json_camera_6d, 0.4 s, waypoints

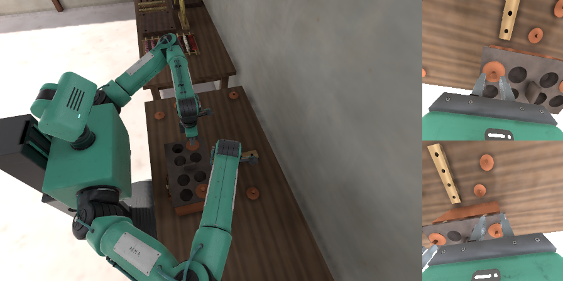R 52 150 852, 0 56 83, 23 81 -54, 32. L -88 -6 993, 0 56 83, 23 80 -55, 32. Base. Camera 1788, 0 -56 -83
{"right": {"position": [0.052, 0.150, 0.852], "rotation": [0.973, -0.190, 0.132, 0.231, 0.807, -0.544], "gripper": 0.032}, "left": {"position": [-0.088, -0.006, 0.993], "rotation": [0.972, -0.193, 0.131, 0.233, 0.803, -0.548], "gripper": 0.032}, "base": [0.000, 0.000, 0.000]}

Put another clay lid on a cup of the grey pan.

{"right": {"position": [0.052, 0.150, 0.852], "rotation": [0.973, -0.190, 0.132, 0.231, 0.806, -0.545], "gripper": 0.032}, "left": {"position": [-0.127, -0.102, 1.094], "rotation": [0.972, -0.191, 0.133, 0.233, 0.802, -0.550], "gripper": 0.040}, "base": [0.000, 0.000, 0.000]}
